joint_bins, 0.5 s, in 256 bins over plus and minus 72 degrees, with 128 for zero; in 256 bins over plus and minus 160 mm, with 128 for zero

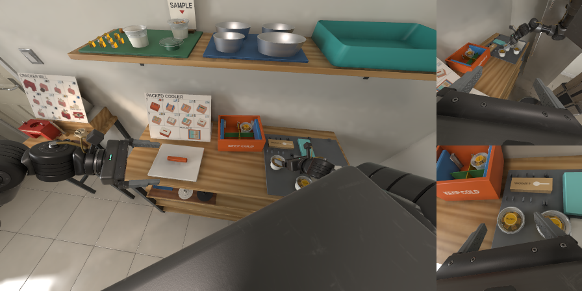R joints -34 28 35 121 -44 -39 -123, 342 -521 135, 69 -14 -71, -20 -98 0, 101. L joints 51 37 -39 126 -67 13 -117, 397 50 405, -14 -89 -43, -97 21 -13, 110. Torso joints 930. Base. Camera 114 -31 778, 56 -25 -79, -41 -91 0

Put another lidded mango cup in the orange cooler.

130 123 125 121 135 130 116 235 128 128 128 130 128 127 129 255 128 128 128 128
